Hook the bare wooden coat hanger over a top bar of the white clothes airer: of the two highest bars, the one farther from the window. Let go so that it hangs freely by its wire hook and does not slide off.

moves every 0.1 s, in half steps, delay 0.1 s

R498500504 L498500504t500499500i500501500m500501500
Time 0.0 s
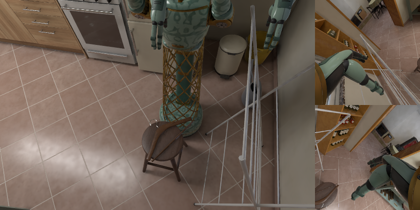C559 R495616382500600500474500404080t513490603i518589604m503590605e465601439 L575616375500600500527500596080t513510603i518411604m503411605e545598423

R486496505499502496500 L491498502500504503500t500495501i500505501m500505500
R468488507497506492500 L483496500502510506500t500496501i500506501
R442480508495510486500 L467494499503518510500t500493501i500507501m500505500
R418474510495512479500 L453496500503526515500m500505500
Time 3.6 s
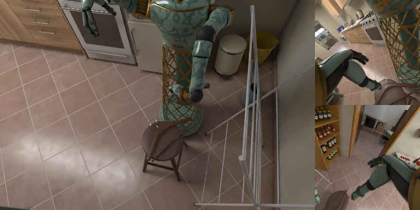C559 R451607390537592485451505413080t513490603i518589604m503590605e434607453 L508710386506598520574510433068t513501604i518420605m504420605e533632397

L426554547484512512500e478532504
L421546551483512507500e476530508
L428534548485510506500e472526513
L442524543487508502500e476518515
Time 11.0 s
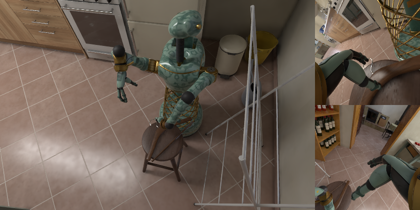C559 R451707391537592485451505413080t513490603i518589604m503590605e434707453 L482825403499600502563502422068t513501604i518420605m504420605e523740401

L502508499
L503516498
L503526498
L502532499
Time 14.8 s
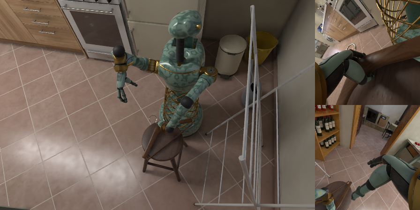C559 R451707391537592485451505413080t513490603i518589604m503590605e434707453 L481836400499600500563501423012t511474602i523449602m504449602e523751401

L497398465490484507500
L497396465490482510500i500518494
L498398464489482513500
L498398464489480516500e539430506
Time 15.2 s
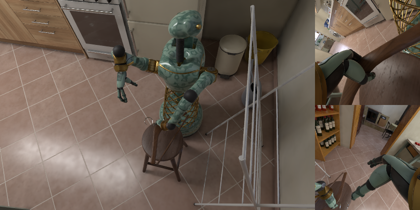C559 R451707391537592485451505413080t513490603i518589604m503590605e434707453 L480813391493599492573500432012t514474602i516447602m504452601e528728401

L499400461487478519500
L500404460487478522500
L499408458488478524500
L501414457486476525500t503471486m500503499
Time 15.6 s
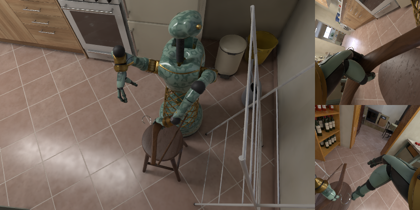C559 R451707391537592485451505413080t513490603i518589604m503590605e434707453 L479791382480596481583506444012t514474602i519448602m504451601e539715403

L504418458486476525500
L504418458486476525500e550476503
L503418460486476525500
L504418462486476525500
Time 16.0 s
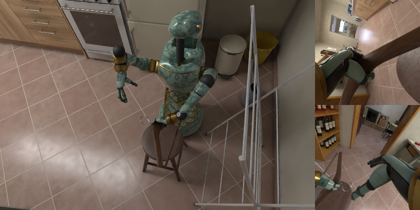C559 R451707391537592485451505413080t513490603i518589604m503590605e434707453 L479775373469590468589516457012t513474602i519448602m504451601e547710405

L506416464487476527500
L510414466487476527500t504471487i498517495m500504498
L512412466486474525500
L515410467486474525500
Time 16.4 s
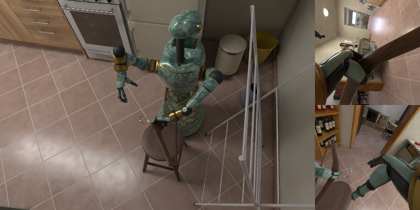C559 R451707391537592485451505413080t513490603i518589604m503590605e434707453 L479756364460579454591530472012t513474602i518447602m504451601e557706407

L516406468489474526500e541502502
L519404469489474526500
L522402469488474524500
L525400469489474523500
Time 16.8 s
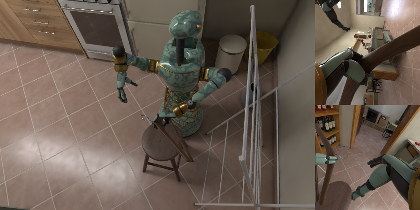C559 R451707391537592485451505413080t513490603i518589604m503590605e434707453 L483733356457565437588547488012t513474602i517447603m504452600e568705409

L527400473489474523500
L529400476488474524500
L532398476489474523500
L533400478491474524500
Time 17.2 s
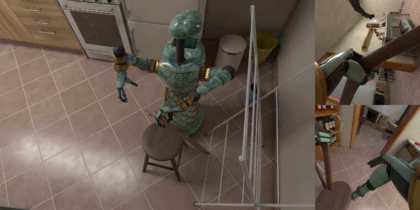C559 R451707391537592485451505413080t513490603i518589604m503590605e434707453 L489711349460552425579561500012t513474602i517447603m504452600e571704411

L534400482491472524500
L539402482492472526500
L539404486492474526500
L542410489492474526500
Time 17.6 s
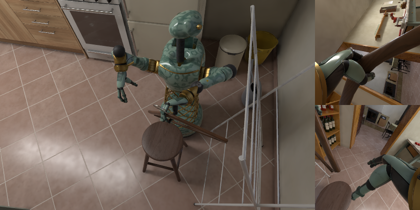C559 R451707391537592485451505413080t513490603i518589604m503590605e434707453 L496689344468541415565575511012t513474602i517447603m504453600e570702413

L544414492492472526500
L546418496493472525500t504471488m500504499
R501500502 L549422499493472525500
L550426500492472526500
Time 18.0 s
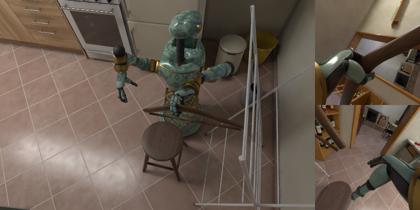C559 R451707391537592485451505413080t513490603i518589604m503590605e434707453 L506670342479532408547586519012t513474602i517447603m504453600e567700416

L552430504493474528500
L555432507495474526500
L553442508495476524500
L546454511495480521500
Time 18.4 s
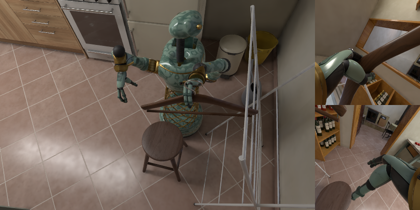C559 R451707391537592485451505413080t513490603i518589604m503590605e434707453 L518655342492525404525594523012t513475602i517447603m504453600e562698419

L537468510496486515500
L528478507498490511500
L518488504498492507500t503470487m500503498
L508496504500496503500
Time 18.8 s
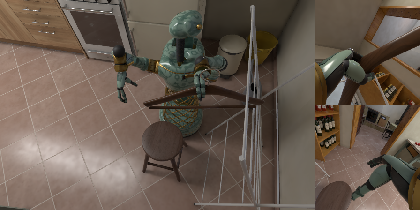C559 R451707391537592485451505413080t513490603i518589604m503590605e434707453 L524649343498523403513596523012t513475602i517447603m504453600e560697420

hold
hold
hold
hold
L501500502
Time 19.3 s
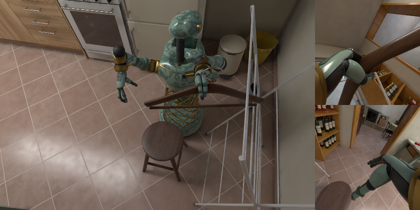C559 R451707391537592485451505413080t513490603i518589604m503590605e434707453 L525648344500523403511597523011t513475602i516447603m503454599e560697420

hold
hold
hold
L514502502
L527502500499500498500
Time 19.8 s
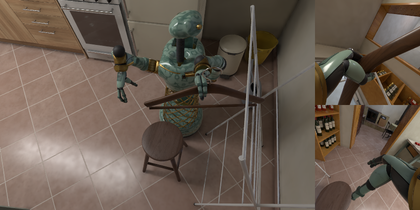C559 R451707391537592485451505413080t513490603i518589604m503590605e434707453 L525648343500523403511597523011t513475602i516447603m503454599e559697420

L540502498
L551502495500500497500
L555502494499500496500
L554502495
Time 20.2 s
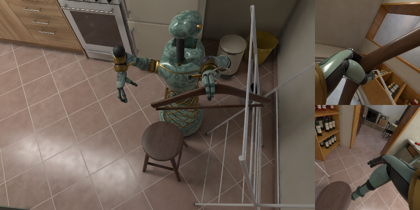C559 R451707391537592485451505413080t513490603i518589604m503590605e434707453 L533649342500523403513597522011t513475602i516447603m503454599e566697421

L554502495500500497500
L554502495
L552508496
L545516497e541516495
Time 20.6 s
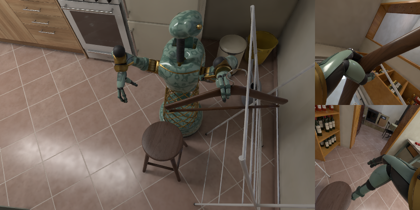C559 R451707391537592485451505413080t513490603i518589604m503590605e434707453 L546649340500522403515596522011t513475602i516447603m503454599e576699421

L533524498e542520489
L520530500500500500500e537522490
L508530501t503470487m501503498e528522491
L504526502e521518492
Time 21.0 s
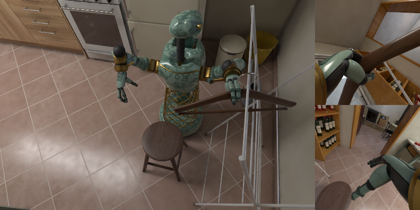C559 R451707391537592485451505413080t513490603i518589604m503590605e434707453 L552654340500522402515596522011t513475602i516447603m503454599e583703420

L502522503e517514493
L501516504e511512492
L500508503e505508494
Le499502496
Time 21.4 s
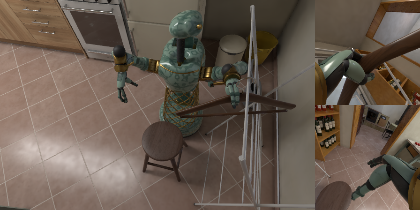C559 R451707391537592485451505413080t513490603i518589604m503590605e434707453 L553659340500522402515596522011t511474602i517447603m504454598e587706418

hold
hold
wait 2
L496498505
hold
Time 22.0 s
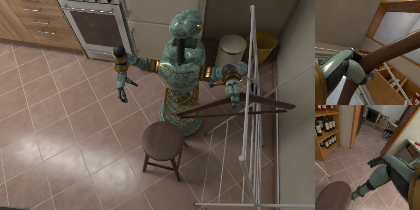C559 R451707391537592485451505413080t513490603i518589604m503590605e434707453 L553659339500522403515596522011t511475602i517447603m504454598e587706418

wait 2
Lt503477492i500513497
Lt501492498i500504499m500501500
Lt500501500i500499500m500499500
Lt500501500i500498500m500498501
Lt500502499i500497500m500496500
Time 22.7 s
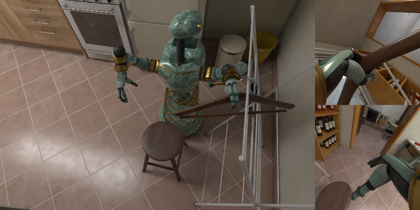C559 R451707391537592485451505413080t513490603i518589604m503590605e434707453 L552659340500522403515596522015t511478603i517445603m504454598e587706418

Lt500502500i500497501m500496501
Lt500513501i500485502m500483505
Lt501526501i500476502m500475506
Lt501524501m499476506
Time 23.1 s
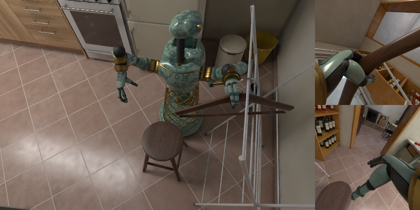C559 R451707391537592485451505413080t513490603i518589604m503590605e434707453 L552659340500522403515596522025t511481603i517440604m504448600e587706418

Lt501514500i501488500m499481502
hold
Lt500500501m500494500
Li500499500m500497500
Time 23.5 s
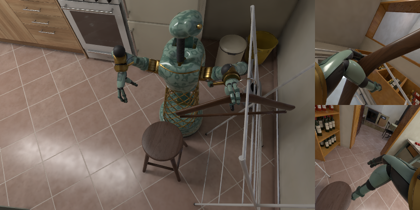C559 R451707391537592485451505413080t513490603i518589604m503590605e434707453 L552659340500522403515596522070t512503604i518420605m504421605e587706418

hold
hold
hold
L496496508
L492494516
